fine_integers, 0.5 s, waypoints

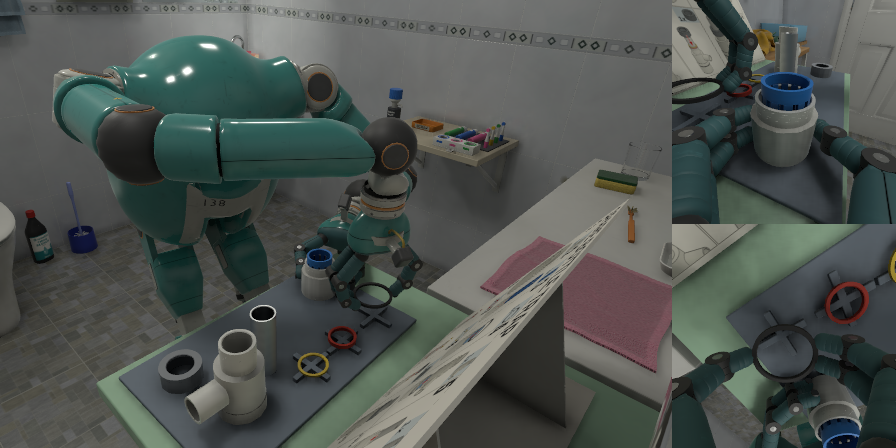R 582 8 845, -1 2 -100, -28 -96 -1, 53, tips 0 -35 136, 12 34 136, -12 35 136. L 478 -14 832, 53 -82 -20, -84 -55 1, 50, tips 0 33 145, 12 -34 146, -12 -34 146. Camera 966 -380 1254, -69 55 -47, 61 79 4
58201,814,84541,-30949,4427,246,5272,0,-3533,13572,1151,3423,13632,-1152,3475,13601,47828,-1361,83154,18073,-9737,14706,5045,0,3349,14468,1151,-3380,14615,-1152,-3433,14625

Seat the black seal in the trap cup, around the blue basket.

53225,-409,89194,-30978,-3987,180,3809,0,-3065,13436,1152,3114,13556,-1151,3093,13513,47826,-1354,82948,18119,-9726,14663,3555,0,3,13197,1151,-603,13819,-1151,-553,13829
